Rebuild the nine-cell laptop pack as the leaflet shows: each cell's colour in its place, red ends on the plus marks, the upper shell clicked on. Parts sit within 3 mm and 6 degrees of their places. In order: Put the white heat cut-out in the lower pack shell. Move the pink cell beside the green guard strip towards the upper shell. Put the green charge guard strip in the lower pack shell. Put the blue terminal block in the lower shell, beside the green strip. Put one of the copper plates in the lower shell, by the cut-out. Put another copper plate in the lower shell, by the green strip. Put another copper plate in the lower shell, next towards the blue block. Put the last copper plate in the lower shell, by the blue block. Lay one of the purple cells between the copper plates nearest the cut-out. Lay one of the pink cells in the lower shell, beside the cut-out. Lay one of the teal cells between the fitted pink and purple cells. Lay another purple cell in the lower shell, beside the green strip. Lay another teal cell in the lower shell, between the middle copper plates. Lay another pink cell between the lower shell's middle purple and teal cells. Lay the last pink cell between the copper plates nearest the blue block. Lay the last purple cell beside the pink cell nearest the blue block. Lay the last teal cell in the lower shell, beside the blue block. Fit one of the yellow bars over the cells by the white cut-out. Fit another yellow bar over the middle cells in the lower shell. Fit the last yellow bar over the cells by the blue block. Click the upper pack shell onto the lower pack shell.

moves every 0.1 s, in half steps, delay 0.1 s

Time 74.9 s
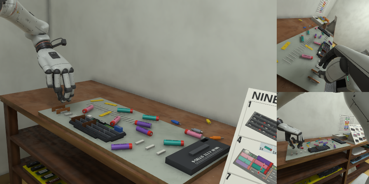C516 R428589531505600498571495429016t521548676i534585678m509585678r486557594l470555584e393501453

R499534498500502500500
R500528496
R501520497
R501508497
hold
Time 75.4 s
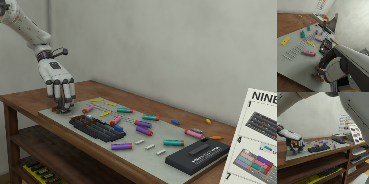C516 R428599531504600497569495428016t521548676i534585678m509585678r486557594l470555584e394503456

hold
Rt500501500i500497500m500498500
Rt500504500i500495500m500495500
Ri500495500
Rt500503500i500495500m500495500
Rt500503500i500495500m500495500
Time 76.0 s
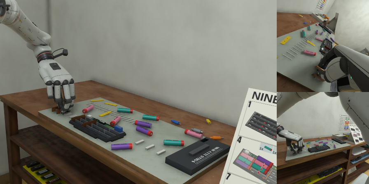C516 R428599532504600497569495428009t521551676i534580678m509581678r486557594l470555584e394504456

Rt500503500i500495500m500495500
Rt500503501i500495500m499500500
Rt500503501m500501500
Rt500504500
Rt500502499i499497499m500499499
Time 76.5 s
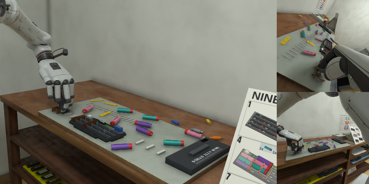C516 R428599531504600497569495428001t521554677i534575679m509578678r486557594l470555584e394503456

Rt500507497i499495498m500496498r500500498l500501499
Rt501512496i498492497m500494497r500500496l501500496
Rt501515495i498491496m500493497r500500496l501501496
R499494498r500500496l501501496
R499488498m499493497r500500496l501501496
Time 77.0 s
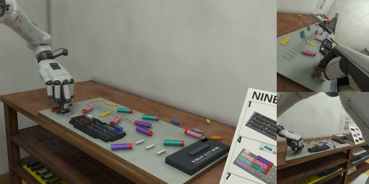C516 R428599531504600497569495428000t522557676i534574678m509577677r486557591l470556581e394504456

R499480498i497491497r500500496
R499470498r500501496l500501497
R499462498r500501496l500501497
R503458496
R514464484r499501496l500501497
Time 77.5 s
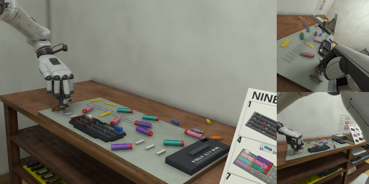C516 R428593532504600497569495428000t521557676i534573678m509576677r487557584l470558576e394502455

R529470468
R547476450
R562480432499498498500t502513496r500502499l500501499
R569488426
R571494423496500497500
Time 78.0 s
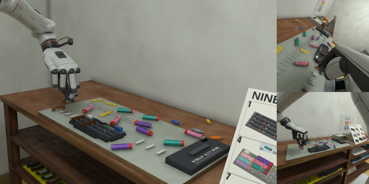C516 R437586522504600497570495429000t521557676i534573678m509576677r486558581l469559573e396495445

R571498423r499502499
R570498424496500497500
R571498423
R571500423498500496500
R569514426
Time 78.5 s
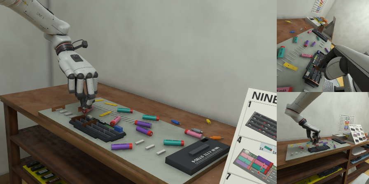C516 R457585502505600496570493429000t521557676i534573678m509576677r485561580l469560572e400489431

R562528434496500497500
R545532451
R527526469
R511514486
hold
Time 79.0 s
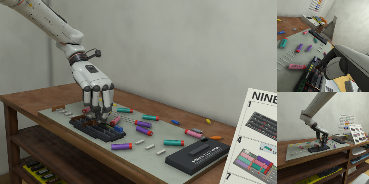C516 R471591487506600495570492429000t521557676i534573678m509576677r485561580l469560572e402487425

hold
hold
hold
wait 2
R500500500
hold
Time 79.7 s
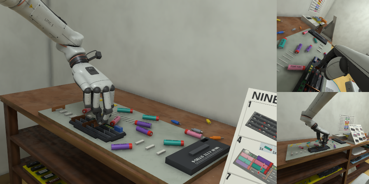C516 R471592487507600494570491429000t521557676i534573678m509576677r485561580l469560572e403487425

hold
hold
R500510496502510499500
R502518495502518499500
R503520496500514500500
R501514497
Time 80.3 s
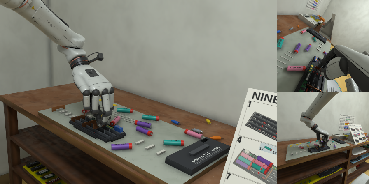C516 R471595486507600494565491425000t521557676i534573678m509576677r485561580l469560572e404488427

R499510498
R499506498
hold
hold
hold
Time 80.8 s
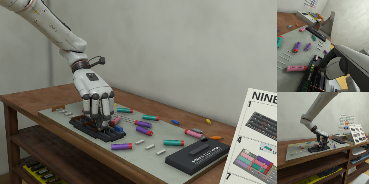C516 R471597486506600494564491423000t521557676i533573678m509576677r485561580l469560572e405489429

Rt501507498i499496499m500497499
Rt500499500i500499500m500499500
Ri500501500m500501500
Rt500499500i500502500m500502500
Rt500499500i500503500m500503500
Rt500498500i500503500m500503500
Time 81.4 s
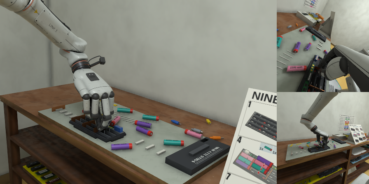C516 R471597486506600494564491423000t521555677i534575679m509577678r485561580l469560572e405489429

Rt500493500i500510500m500507500r500499502l501497503
Rr500497509l500498504
Rr500499507l501497508
Rt501499500r500499504l500500505
Rr500500503l501500503
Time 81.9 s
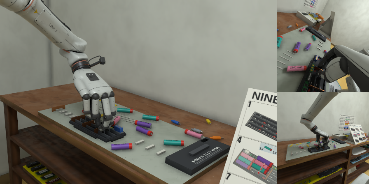C516 R471597486506600494564491423016t521548677i534585679m509585678r486558587l469557577e405489429

Rr500500503l501500502
Rr500500503l501500502
R499496498r500500503l500500502
R499490498r500500503l500500502
R499480498
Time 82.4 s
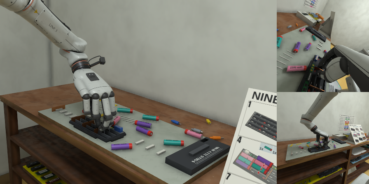C516 R471597486506600494564491423016t521548677i534585679m509585678r486558591l469557582e405489429

R501470497r500499502l501499502
R501460497
R496462502501492502500
R487476511501478502500
R477488522500458500500
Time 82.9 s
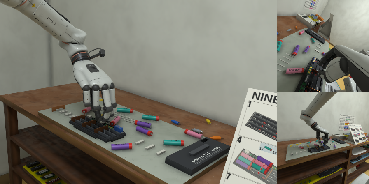C516 R471589487506600495565492425016t521548677i534585679m509585678r486557594l470556584e403487426

R466492530500438500500
R458494536503426501500
R458496538503424501500
R460498537501426502500
R458498538501426502500
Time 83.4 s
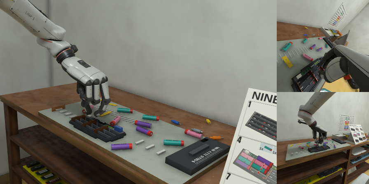C516 R462587496508600498595492471016t521548677i534585679m509585678r486557594l470556584e396483413

R458498538504424503500
R458498538504422503500
R460498537504424503500
R461498539504424503500
R464498535504432503500
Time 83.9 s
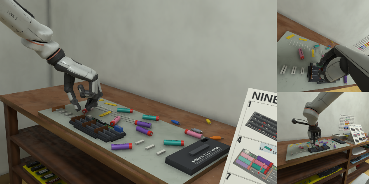C516 R451588507506600502591493541016t521548677i534585679m509585678r486557594l470556584e391482399

R472498529504442503500
R475496526504450503500
R480496523504458503500
R483498519503464501500
R486498516503466501500
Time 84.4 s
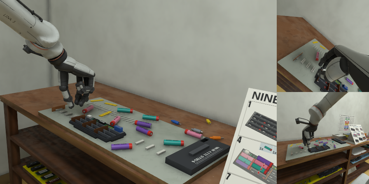C516 R443587515504600504558494581016t521548677i534585679m509585678r486557594l470556584e390482396

R486498516504468503500
R486498516502470504500
R484500517501468502500
R483500519501466502500
R483498519501464502500
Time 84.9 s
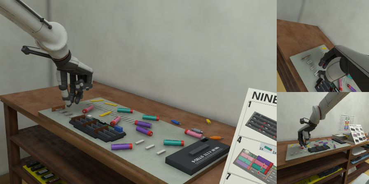C516 R439587520503600505531494595016t521548677i534585679m509585678r486557594l470556584e391482399

R480498523501458502500
R475498526502454504500
R472498529502448504500
R468498535502436504500
R464498540502430504500
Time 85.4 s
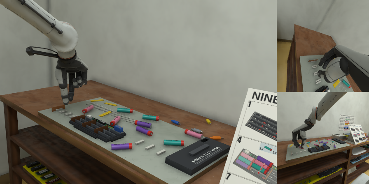C516 R432587526501600505490495599016t521548677i534585679m509585678r486557594l470556584e396483408

R462500541501428502500
R463502538499430503500
R472502529500446504500
R484502517500466504500
R492500506502484504500
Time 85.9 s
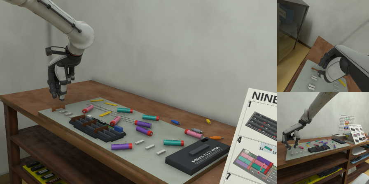C516 R423588536498600504434496575016t521548677i534585679m509585678r486557594l470556584e406488427

hold
hold
R501502497498500501500
R501518497
R499534498
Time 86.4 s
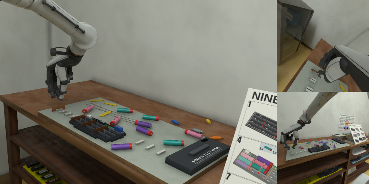C516 R422588537497600504429495570016t521548677i534585679m509585678r486557594l470556584e407489430

R499540498
R499536498
R501528497
R501518497
R500508496
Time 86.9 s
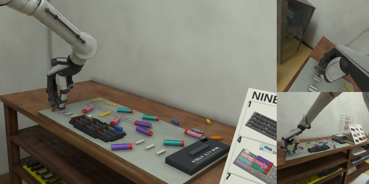C516 R422598538496600503429495570016t521548677i534585679m509585678r486557594l470556584e409491433

hold
R499498498
hold
Rt500503500i500495499m500498500
Rt500505500i500493499m500496500
Rt500505500m500496500
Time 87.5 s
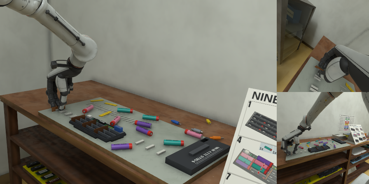C516 R422599538496600503429495570015t522549677i534584678m509585678r486557594l470556584e409491434

Rt500505500i500495500m500495500
Rt499500500i500496500m500495500
Rt500499500i500496500m500495500
Ri500501500m500495500
Rt500505498i499499499m500499499
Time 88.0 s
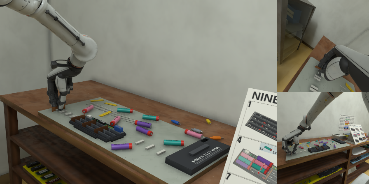C516 R422599538496600503429495570004t521552677i534576678m509578678r486557594l470556584e409491434

Rt500509498i499498499m500499498r500500497l500500498
R501496497m500499498r500500496l501500496
R501488497i500497499m500498499r500500496
R501478497t501506498i499496499m499497499r500500496l501501496
R501470497t501507498m499496499r500500496
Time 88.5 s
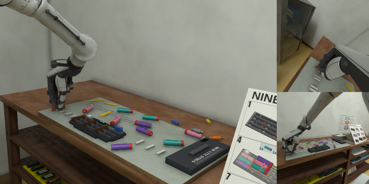C516 R422598538496600503429495570000t521557676i533576678m509577677r486557590l470556581e409491433

R501464497t501508498i499495499r500501496l500501497
R502458495t501509497i499495498m500496498r500501497l500501497
R513460485t501510497i499494498m500495498r500501497l500501497
R527466469t501512496i499494498r500501497l500501497
R550474447501500502500
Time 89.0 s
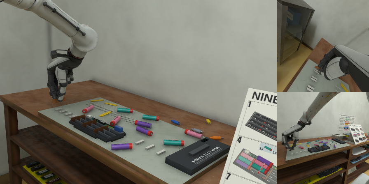C516 R423589536497600504429495570000t521557676i533575678m509576677r486558585l470557576e408489430

R566480430t501513495i498493497m499494497r499501497l500501498
R573488422
R577496420r499502498l500501498
R577500420498500501500
R576500419499500503500
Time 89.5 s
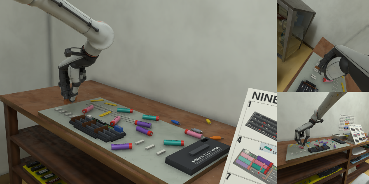C516 R439585519496600505429494570000t521557676i533574677m508576677r485559581l469559573e409487421

R574500419t502513496r500501499
R575500421
R575500421
R577500420498500501500
R575500421
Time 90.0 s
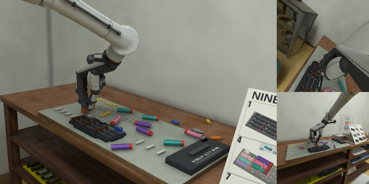C516 R460585498494600506429492570000t521557676i533574677m508576677r486561580l469559572e414487416

R575504421
R572516425498498501500
R565528433
R547534450
R527530469
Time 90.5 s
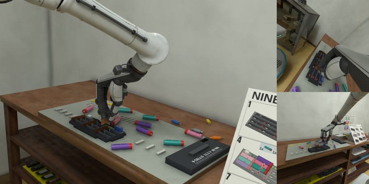C516 R479588478493600507429490570000t521557676i533574677m508576677r486561580l469559572e424490414

R511518486
hold
hold
hold
hold
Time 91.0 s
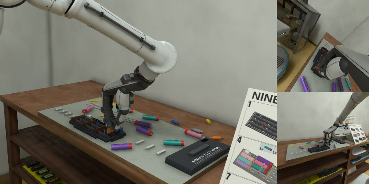C516 R483592474493600506429491570000t521557676i533574677m508576677r486561580l469559572e428491414

R499510498497504499500
R498520501496508497500
R498520501496506497500
R497514499
R499510498
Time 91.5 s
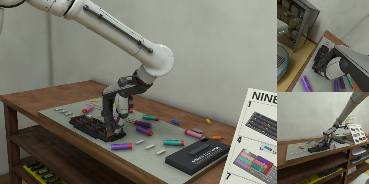C516 R483596474495600503432494573000t521557676i533574677m508576677r486561580l469559572e428491414

R497508499i499492497m500495498
hold
R499506498
hold
hold
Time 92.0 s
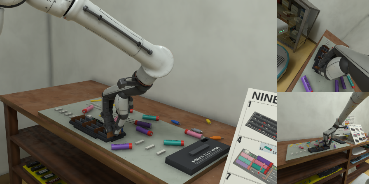C516 R483597474495600503432494573000t521557676i534574677m509576677r486561580l469559572e428491414

R499504498
R499500498
R499496498
R499492498
hold
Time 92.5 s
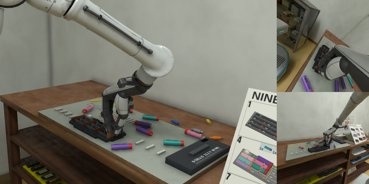C516 R483596474495600503432494573000t521557676i534574677m509576677r486561580l469559572e428491414

hold
R497498499
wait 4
R497498499
hold
hold
hold
R498502501499502498500
R497506504496504495500
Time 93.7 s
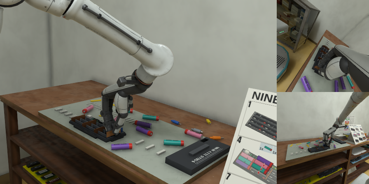C516 R483596474495600503432494573000t521557676i534574677m509576677r486561580l469559572e427491414

R496508502
R497506499499500498500
R499504498
hold
hold
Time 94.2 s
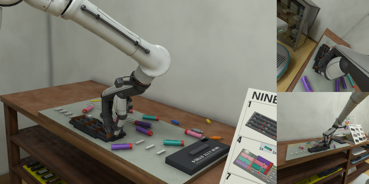C516 R483598475497600501433497574000t521557676i534574677m509576677r486561580l469559572e426491414

hold
Rt501507498i499496499m500498499
Rt500501500i500499500m500499500
Rt500499500i500501500m500501500
Rt500499500i500502500m500502500
Rt500498500i500503500m500503500
Rt500498500i500503500m500503500
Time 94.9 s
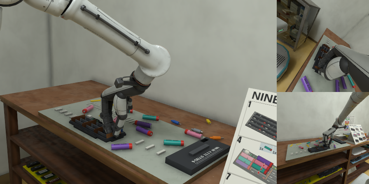C516 R483598475497600501433497574000t521555676i534576678m509577678r486561580l469559572e426491414

Rt500493500i500507500m500506500r500499502l501498504
Rt500494500i500507500m500506500r500497509
Rr500499507l501497508
Rr500499504l500499505
R497496499r500500503l500499503
